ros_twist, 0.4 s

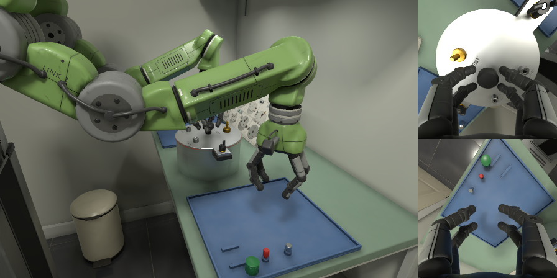R 471 -280 148, 0 1 -100, -56 83 1, 39, tips 18 -28 147, 18 27 147, -18 28 146, -18 -28 146. L 488 97 155, -1 0 -100, -90 -44 0, 40, tips 19 28 147, 18 -28 147, -18 -28 147, -18 28 146. Base. Camera 141 -639 465, 39 83 -41, 90 -43 -1

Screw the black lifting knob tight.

right_twist: {linear: {x: 0.000, y: 0.000, z: 0.000}, angular: {x: 0.00, y: 0.00, z: 0.00}}
right_gripper: {position: 0.039}
right_thumb: {thumb_x: 0.000, thumb_y: 0.000, thumb_z: 0.000}
right_index: {index_x: 0.000, index_y: 0.000, index_z: 0.000}
right_middle: {middle_x: 0.000, middle_y: 0.000, middle_z: 0.000}
right_ring: {ring_x: 0.000, ring_y: 0.000, ring_z: 0.000}
left_twist: {linear: {x: -0.001, y: -0.005, z: 0.000}, angular: {x: -0.01, y: -0.03, z: -0.01}}
left_gripper: {position: 0.031}
left_thumb: {thumb_x: 0.000, thumb_y: -0.013, thumb_z: 0.000}
left_index: {index_x: 0.000, index_y: 0.013, index_z: 0.000}
left_middle: {middle_x: 0.000, middle_y: 0.014, middle_z: 0.000}
left_ring: {ring_x: 0.000, ring_y: -0.011, ring_z: 0.000}
cmd_vel: {linear: {x: 0.000, y: 0.000}, angular: {z: 0.000}}
